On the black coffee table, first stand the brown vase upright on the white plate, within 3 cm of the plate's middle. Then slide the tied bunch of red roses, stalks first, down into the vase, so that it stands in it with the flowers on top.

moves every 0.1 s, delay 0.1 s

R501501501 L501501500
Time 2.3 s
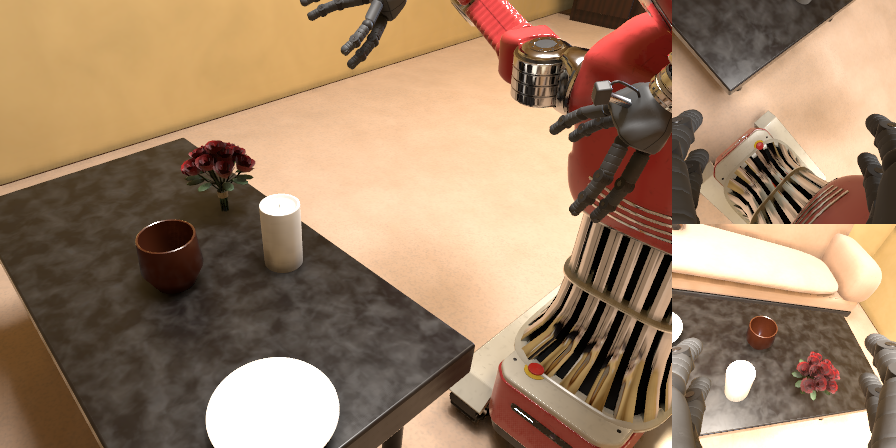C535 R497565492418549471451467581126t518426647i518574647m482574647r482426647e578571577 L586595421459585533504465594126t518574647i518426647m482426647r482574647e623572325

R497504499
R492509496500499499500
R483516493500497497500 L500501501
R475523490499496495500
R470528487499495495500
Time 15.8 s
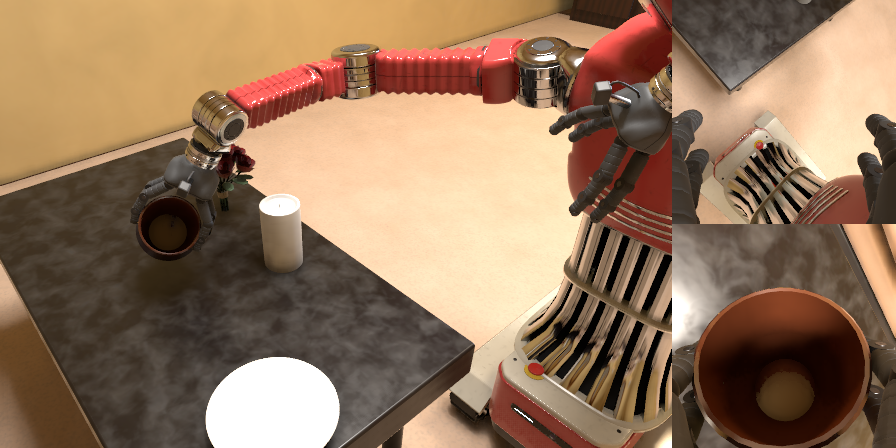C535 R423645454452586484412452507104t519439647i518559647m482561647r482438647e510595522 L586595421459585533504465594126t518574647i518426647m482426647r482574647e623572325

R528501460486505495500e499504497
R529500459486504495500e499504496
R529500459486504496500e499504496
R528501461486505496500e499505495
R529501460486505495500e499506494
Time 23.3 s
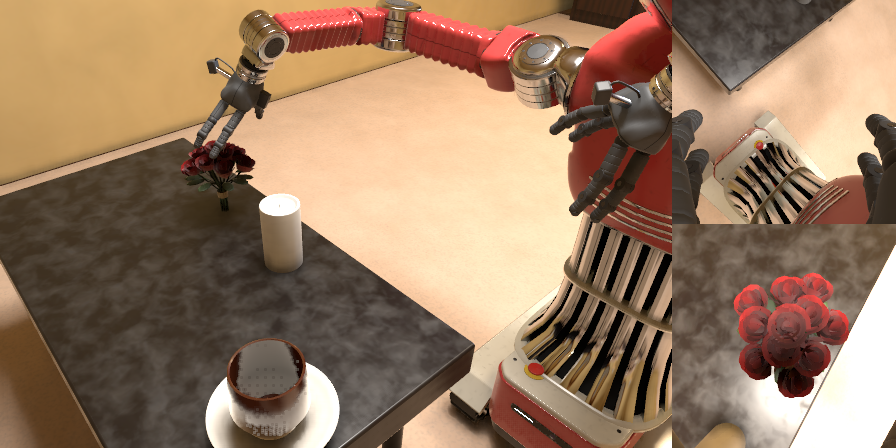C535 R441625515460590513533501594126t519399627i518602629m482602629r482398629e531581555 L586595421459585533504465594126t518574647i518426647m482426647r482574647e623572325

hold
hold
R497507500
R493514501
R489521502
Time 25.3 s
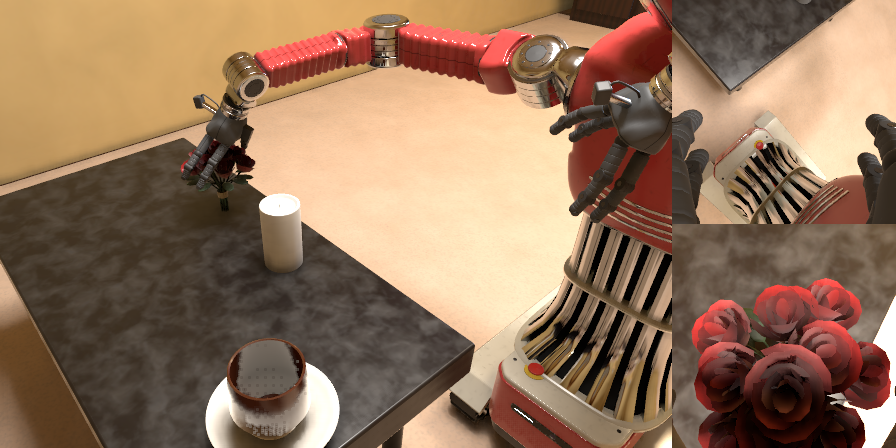C535 R431646519460590515534499594126t519404631i518595633m482596633r482404632e526588550 L586595421459585533504465594126t518574647i518426647m482426647r482574647e623572325

Rt500505504i500495503m500495503r500505503
Rt500505504i500494504m500499500r500499500
Rm500501500r500499500
Rt500504503i500499501
Rt500504503i500502499r500500499
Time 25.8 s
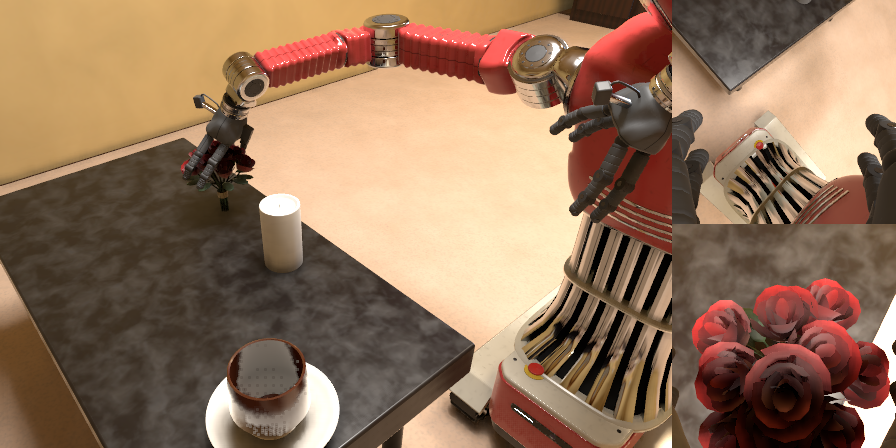C535 R431646519460590515534499594126t519410636i518589636m482594634r482405633e526588550 L586595421459585533504465594126t518574647i518426647m482426647r482574647e623572325

Rt500504503
Rt500504503m500501500r500499500
Rt500500499i500498501m500499500r500501501
Rt500504501i500490505m500491505r500509505
Rt500509504i500482509m500484509r500517509
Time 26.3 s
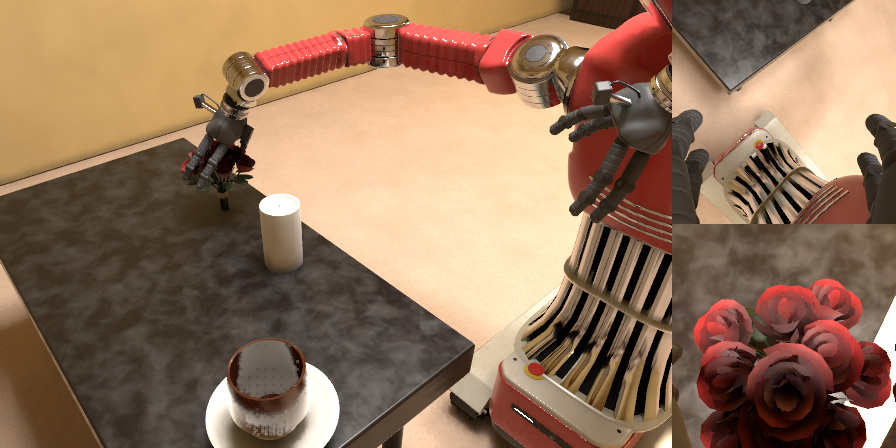C535 R431646519460590515534499594126t519414638i518590636m482594634r482407634e526588550 L586595421459585533504465594126t518574647i518426647m482426647r482574647e623572325

Rt500513506i500479510m500481510r500520510
Ri500480509m500483509r500517509
Rm500485508r500516508
hold
Rr500514506
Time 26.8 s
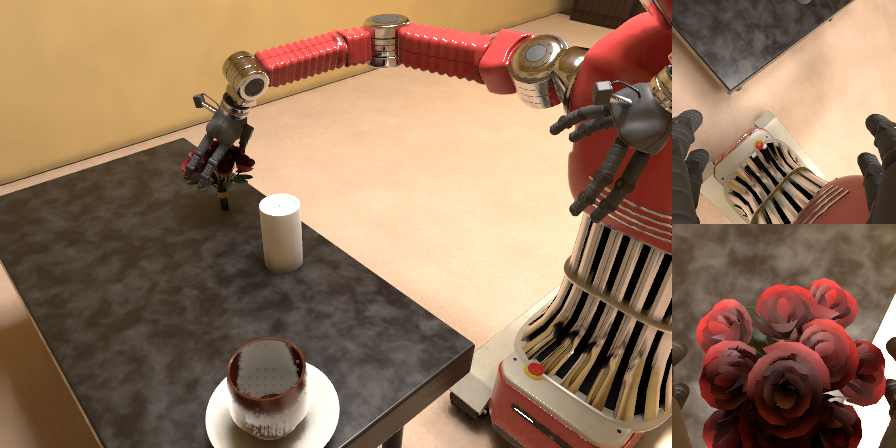C535 R431645519460590515534499594126t519418641i518586639m482588637r482413638e526588550 L586595421459585533504465594126t518574647i518426647m482426647r482574647e623572325

hold
R500500500m500489505r500511505
R500493499t500508503i500484506
R501484498t500508503m500491504
R503472495
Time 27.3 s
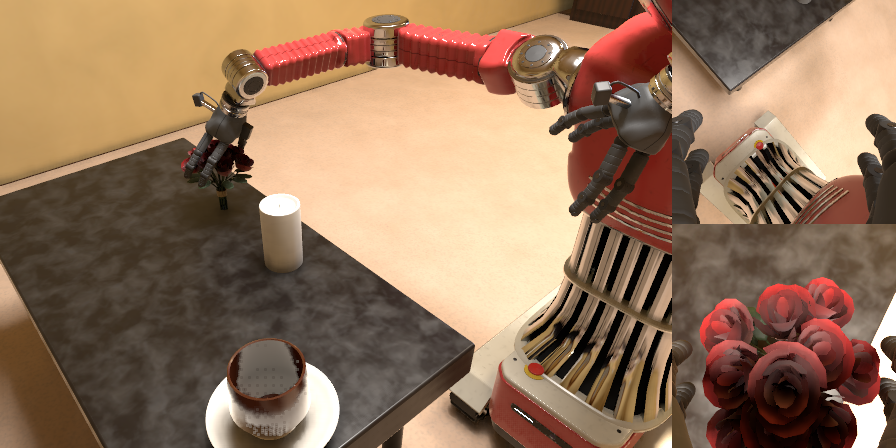C535 R431642519460590515534499594126t519421642i518582640m482583640r482417639e526588550 L586595421459585533504465594126t518574647i518426647m482426647r482574647e623572325

R504464489m500494503
R507464479500496500500t500507503i500486505
R510470469500492499500
R513477460500490499500
R516485454500488499500
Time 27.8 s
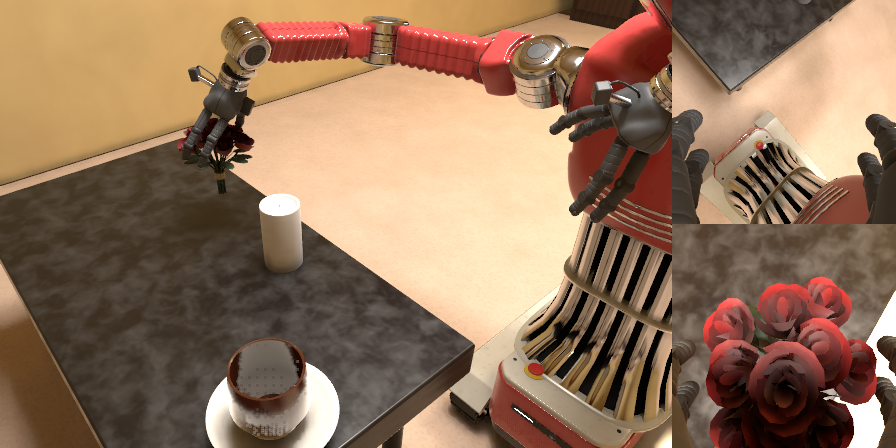C535 R435625505459591511525499597126t519423643i518580641m482581641r482419640e524588547 L586595421459585533504465594126t518574647i518426647m482426647r482574647e623572325

R517491452500488500500
R516492451500488500500t500506502m500498501e488504484
R516492450499488499500e487505481
R516492451499488499500i500488504
R516492452500488499500t500518507i500475509m500484507r500517508
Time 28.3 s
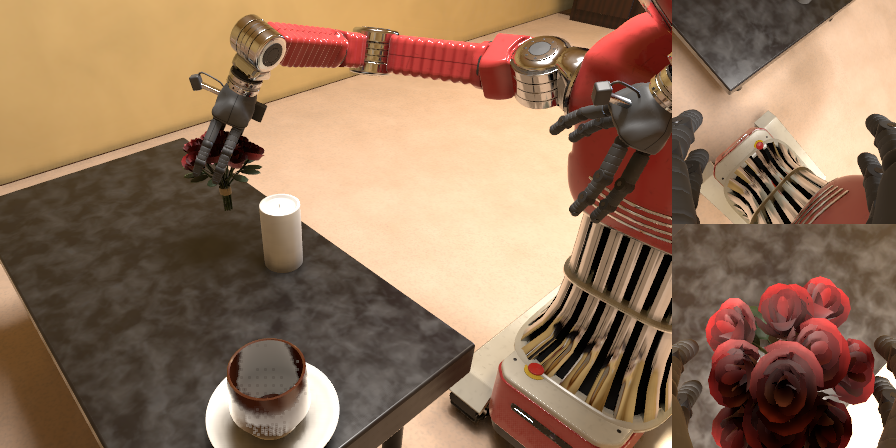C535 R443621480458591502504499600126t519425644i518579642m482580641r482421641e519591540 L586595421459585533504465594126t518574647i518426647m482426647r482574647e623572325

R516492451500488499500t500519508i500475510r500517508
R516492451500488499500i500475509m500486506
R516492452500488500500i500474508
R517492451500488500500e487502469
R517492451499488499500i500475507e488500468
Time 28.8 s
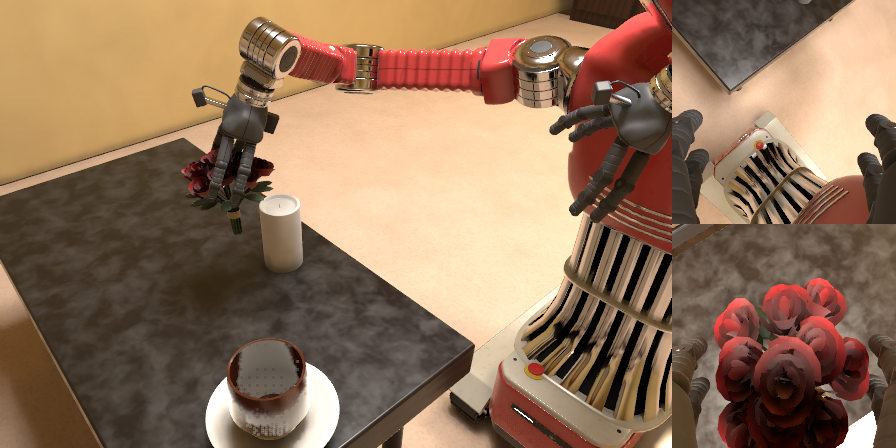C535 R451616453460591494481499598126t519430648i518575645m482575644r482426645e511595525 L586595421459585533504465594126t518574647i518426647m482426647r482574647e623572325

R516491451499487499500e488500463
R516492450500487499500e490500463
R516492451500488500500e491498462
R516492452500489500500e493497462
R517492451500488500500e495495460
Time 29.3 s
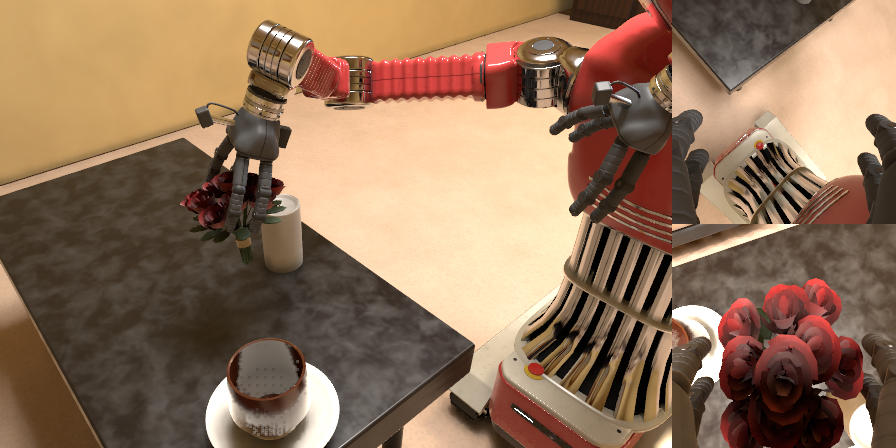C535 R460612426464592485459499591122t519433649i518571647m482570646r482429647e505596506 L586595421459585533504465594126t518574647i518426647m482426647r482574647e623572325

R516492451499488500500
R516492453499488499500t500512502
R516494452500488499500
R516495451500490500500
R516497451499493500500
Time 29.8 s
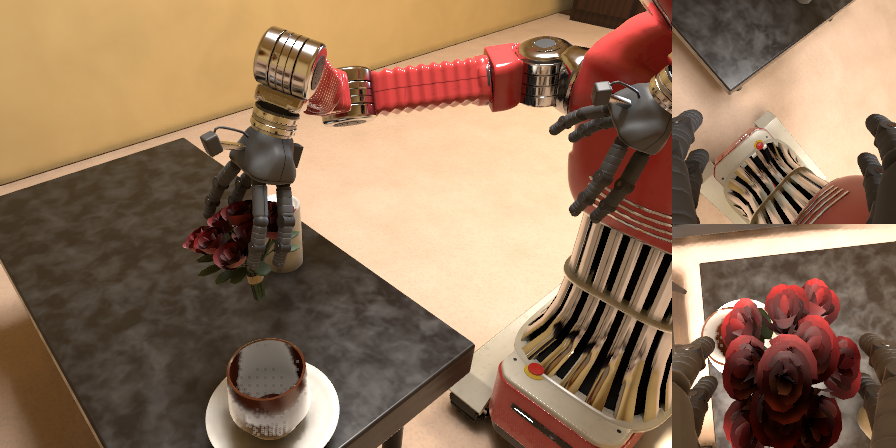C535 R469608398470593477440500580117t518436649i518569648m482568647r482432648e504594484 L586595421459585533504465594126t518574647i518426647m482426647r482574647e623572325

R515500455499496500500e506491462
R514502461e507492467
R510501474e505493476
R507501483
R503501492
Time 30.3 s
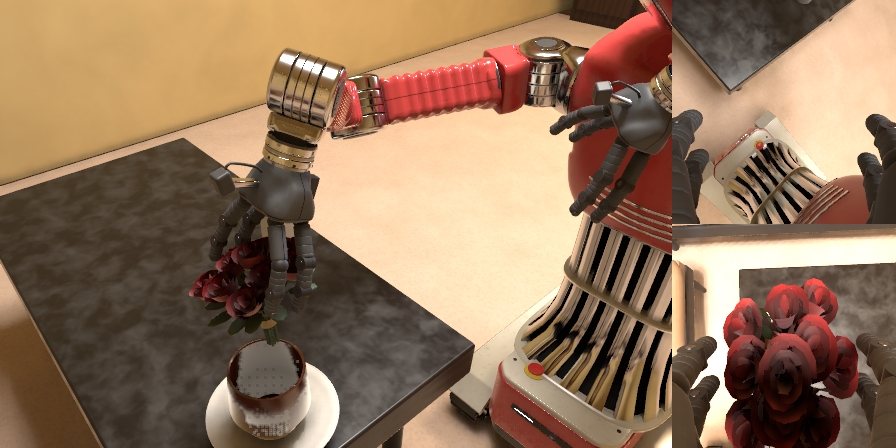C535 R475608377471593476436500577114t518437650i518567649m482566648r482434648e507591465 L586595421459585533504465594126t518574647i518426647m482426647r482574647e623572325

hold
Ri500483503
hold
R501501501500500501500
R501507501499500502500i500487503m500492502
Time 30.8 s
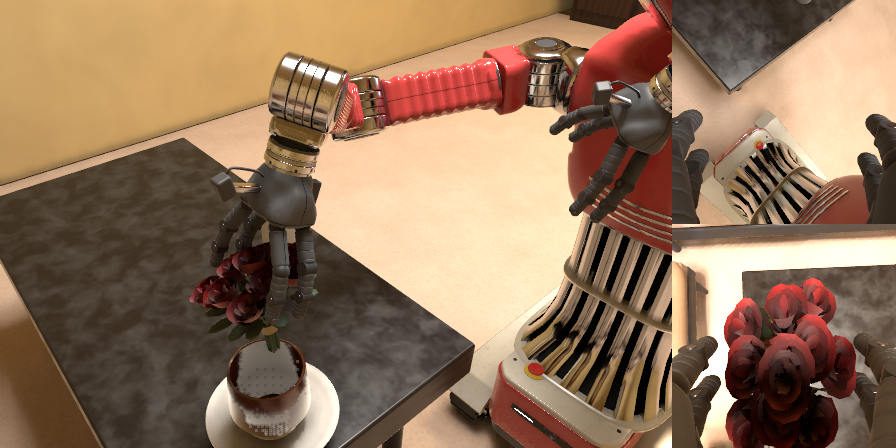C535 R476608376470592475436500577111t518437650i518565649m482565648r482435648e508591463 L586595421459585533504465594126t518574647i518426647m482426647r482574647e623572325

R501516501497500503500
R500525501496500504500
R500531501495500505500i500488502
R501532500496500504500i500489502
R501533501498500502500i500490502m500495502
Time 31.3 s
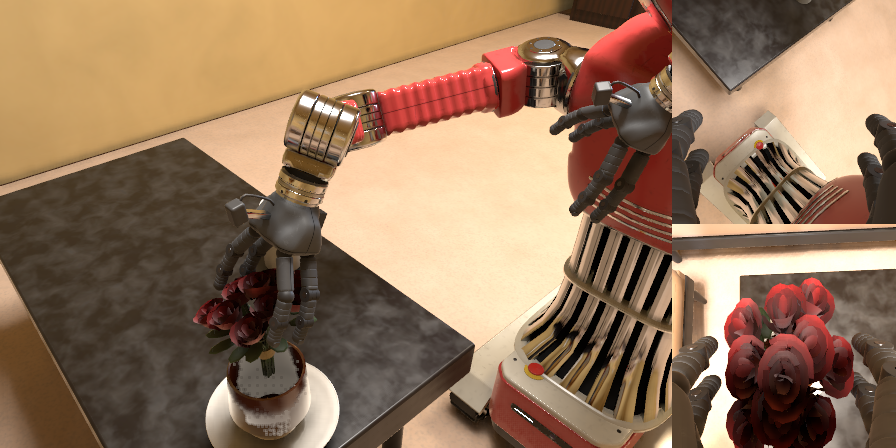C535 R475622376464588469436501577110t518438650i518564649m482561649r482435648e507601470 L586595421459585533504465594126t518574647i518426647m482426647r482574647e623572325

R501529500
R501525501t500516500i500482501m500485504r500513503e501508505
R500519501t500516499m500484503r500513502
R500515501
R501513500
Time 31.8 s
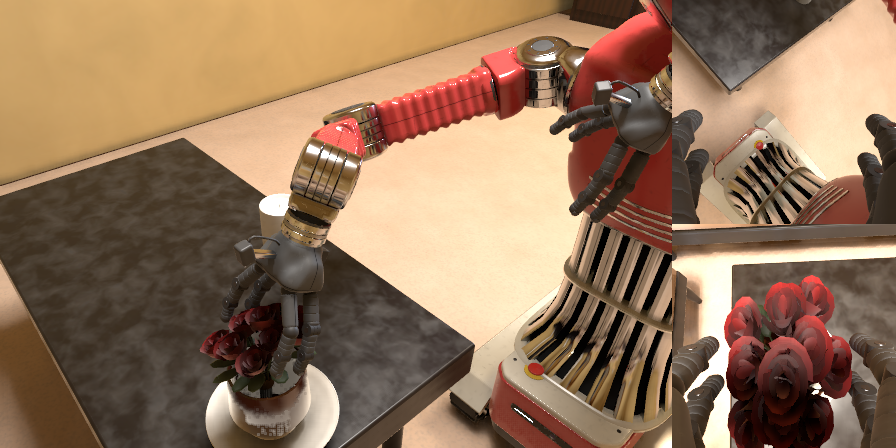C535 R475634376464588469436501577106t519440649i518562649m482559651r482438649e508606472 L586595421459585533504465594126t518574647i518426647m482426647r482574647e623572325

R501511501
R501506501m500488502
hold
hold
hold
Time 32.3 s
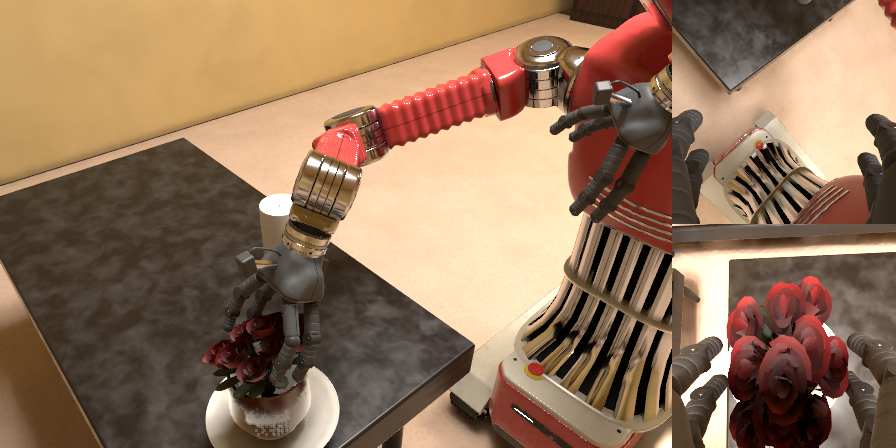C535 R475637376464588469436501577101t519442648i518560649m482556651r482441649e508608473 L586595421459585533504465594126t518574647i518426647m482426647r482574647e623572325

R501502500t500509501i500490501m500492501r500505501
Rt500503500i500497500m500498500r500501500
Rt500499500i500501500m500501500r500499500
Ri500501500m500502500r500498500
Rt500498500i500501500
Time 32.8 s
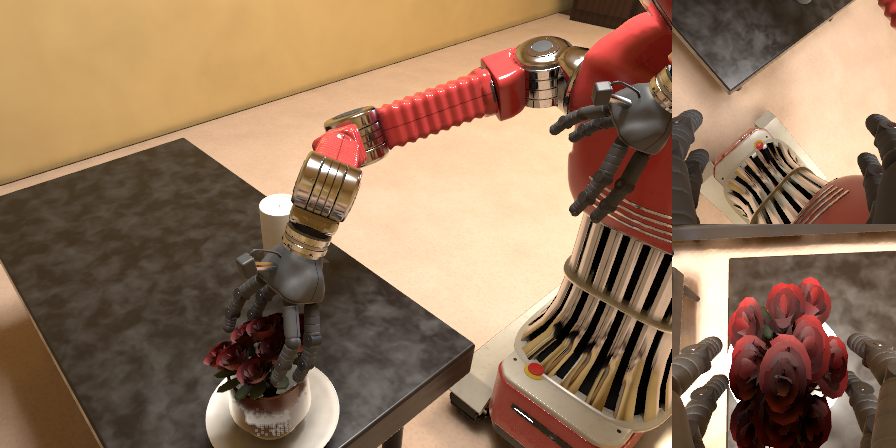C535 R476638376464588469436500577103t519442648i518561649m482557651r482441649e508609473 L586595421459585533504465594126t518574647i518426647m482426647r482574647e623572325

Ri500501500m500501500r500498500
Rt500497500i500503500m500503500r500497500
Rt500490499i500510499m500512497r500490499
Rt500485498i500514497m500522492r500483495
Rt500487497i500515494m500523489r500481492
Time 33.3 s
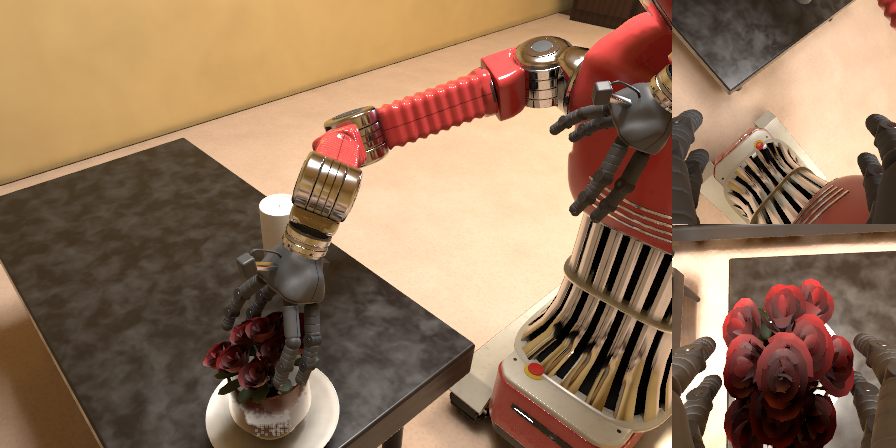C535 R476638376464588469436501577118t519434648i518568648m482565650r482432649e508609473 L586595421459585533504465594126t518574647i518426647m482426647r482574647e623572325

Rt500490496i500514493m500520489r500481490
Rt500488494i500514492m500515490r500482488
Rt500487492i500514491m500514491
Rt500487491i500513491m500514491r500490493
Rt500488490i500513491m500512493r500491494
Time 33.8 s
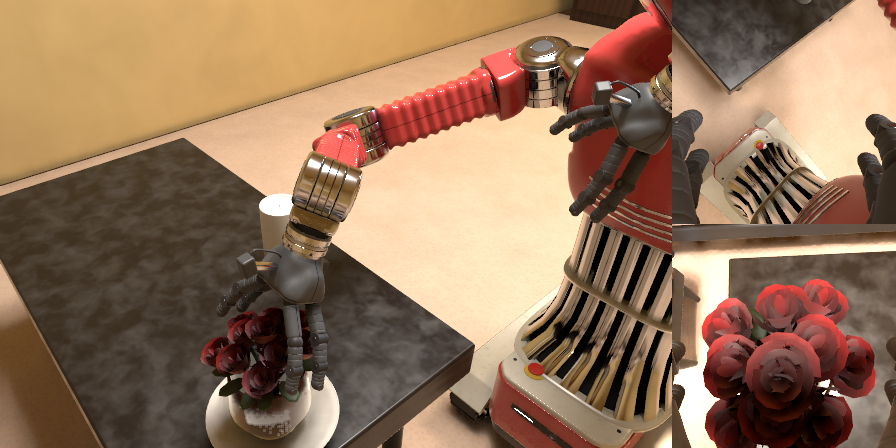C535 R476638376464588469436501577126t519413639i518589638m482593635r482407635e508609473 L586595421459585533504465594126t518574647i518426647m482426647r482574647e623572325

Rt500488490i500512492m500507495r500491494
Rt500491492r500494496
hold
hold
hold
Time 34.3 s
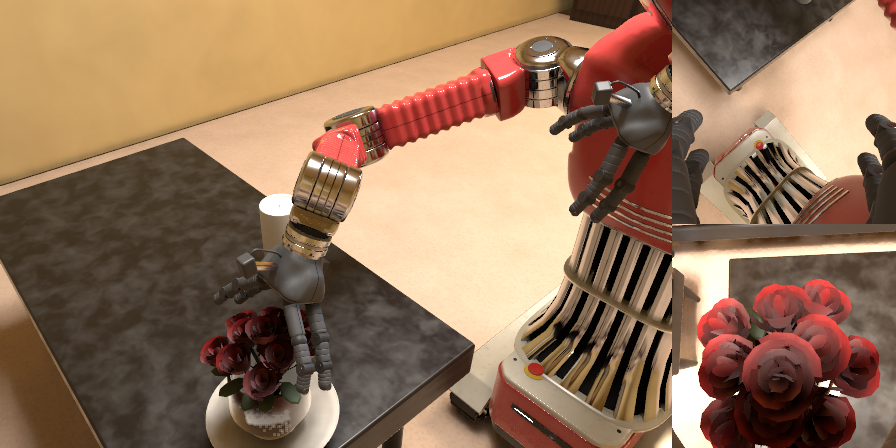C535 R476638376464588469436501577126t519399627i518602628m482602629r482398628e508609473 L586595421459585533504465594126t518574647i518426647m482426647r482574647e623572325

R500499501
R502492502
R504482503
R507471506
R510463509500500501500e495481503
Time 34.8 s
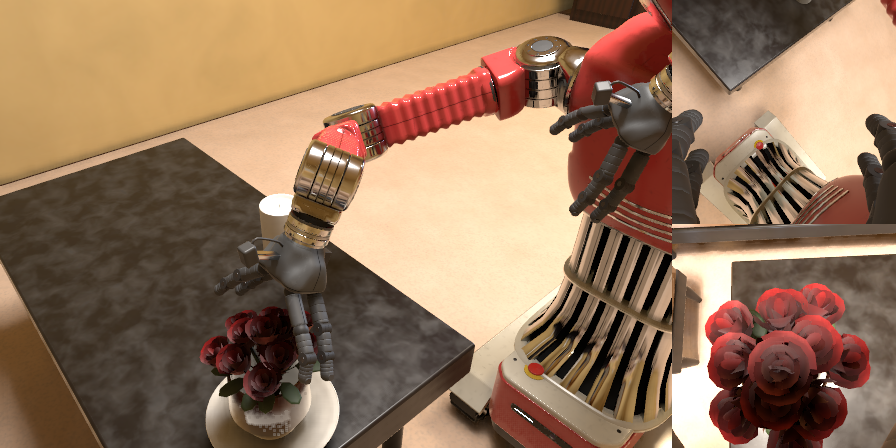C535 R477630377464588469436501577126t519399627i518602628m482601629r482398628e508606473 L586595421459585533504465594126t518574647i518426647m482426647r482574647e623572325

R515463515498500503500e494483511
R519466521496500505500e495489519
R525472528493500508500e495496530
R530477533490500512500e497500538
R531482535490500512500e499502538
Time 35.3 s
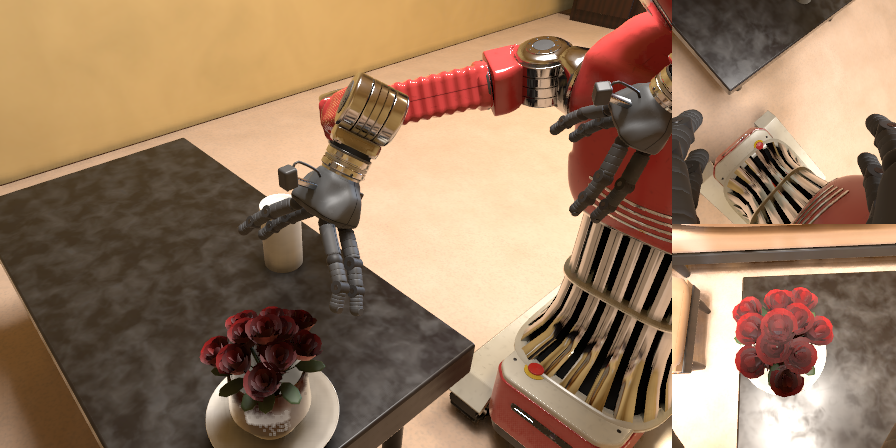C535 R487614388454580462436500577126t519399627i518602628m482601629r482398628e505601482 L586595421460585534504465594126t518574647i518426647m482426647r482574647e623572325

R528484532491500511500e501500531
R520491522494500508500e501499522
R513495515496500505500
R506497507
hold
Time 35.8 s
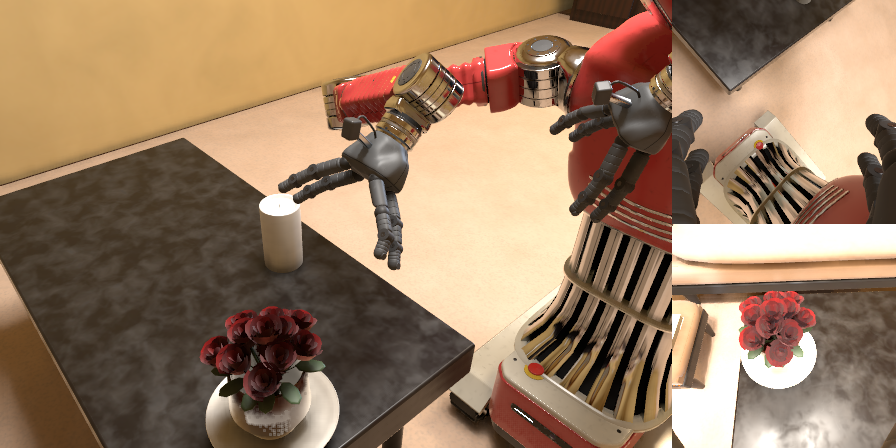C535 R498607400443566452436500577126t519399627i518602628m482601629r482398628e506602498 L586595421459585533504465594126t518574647i518426647m482426647r482574647e623572325

hold
hold
hold
hold
hold
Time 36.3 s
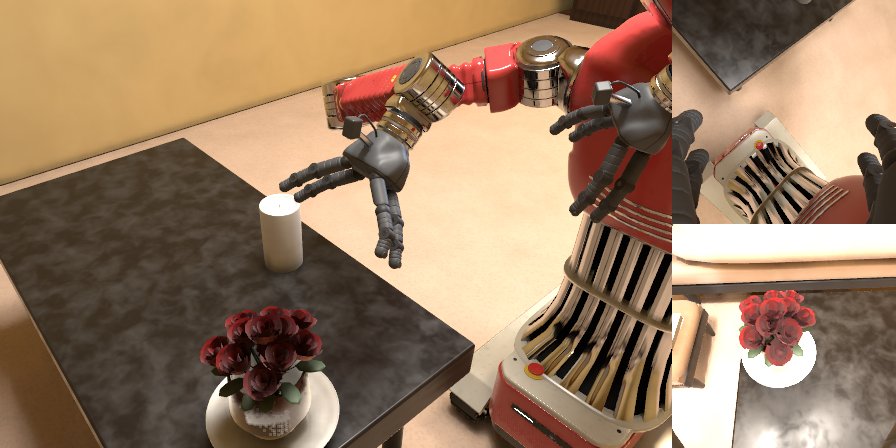C535 R498607400443567452436500577126t519399627i518602628m482601629r482398628e506602498 L586595421459585533504465594126t518574647i518426647m482426647r482574647e623572325

hold
hold
hold
hold
hold
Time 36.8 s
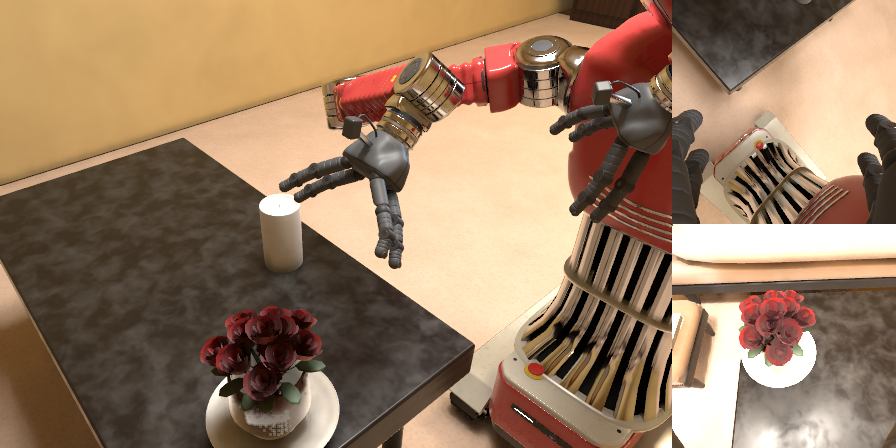C535 R498607400443567452436500577126t519399627i518602628m482601629r482398628e506602498 L586595421459585533504465594126t518574647i518426647m482426647r482574647e623572325

hold
hold
hold
hold
hold
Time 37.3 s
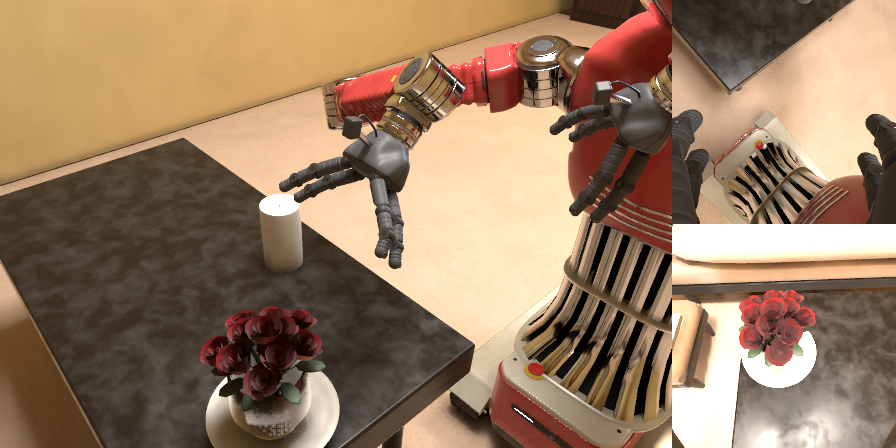C535 R498607400443567452436500577126t519399627i518602628m482601629r482398628e506602498 L586595421459585533504465594126t518574647i518426647m482426647r482574647e623572325

done
